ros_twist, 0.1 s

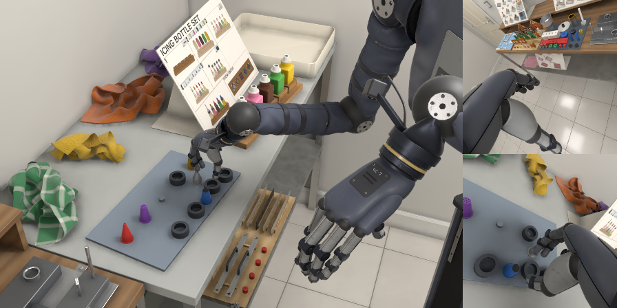R 434 -400 95, -1 0 -100, 35 -94 0, 38, tips 15 20 124, 24 73 125, 6 73 125, -10 40 66, -21 40 59. L 498 202 437, 0 0 -100, -100 0 0, 96, tips 15 12 123, 21 -106 124, 4 -106 125, -13 -107 122, -28 -104 102. Camera 856 610 997, -34 -71 -62, -90 44 0

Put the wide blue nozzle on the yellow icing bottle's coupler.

right_twist: {linear: {x: 0.032, y: 0.028, z: -0.084}, angular: {x: 0.00, y: 0.00, z: 0.00}}
right_gripper: {position: 0.037}
right_thumb: {thumb_x: 0.000, thumb_y: 0.000, thumb_z: 0.000}
right_index: {index_x: 0.000, index_y: 0.000, index_z: 0.000}
right_middle: {middle_x: 0.000, middle_y: 0.000, middle_z: 0.000}
right_ring: {ring_x: 0.000, ring_y: 0.000, ring_z: 0.000}
right_little: {little_x: 0.000, little_y: 0.000, little_z: 0.000}
left_twist: {linear: {x: 0.000, y: 0.000, z: 0.000}, angular: {x: 0.00, y: 0.00, z: 0.00}}
left_gripper: {position: 0.096}
left_thumb: {thumb_x: 0.000, thumb_y: 0.000, thumb_z: 0.000}
left_index: {index_x: 0.000, index_y: 0.000, index_z: 0.000}
left_middle: {middle_x: 0.000, middle_y: 0.000, middle_z: 0.000}
left_ring: {ring_x: 0.000, ring_y: 0.000, ring_z: 0.000}
left_little: {little_x: 0.000, little_y: 0.000, little_z: 0.000}
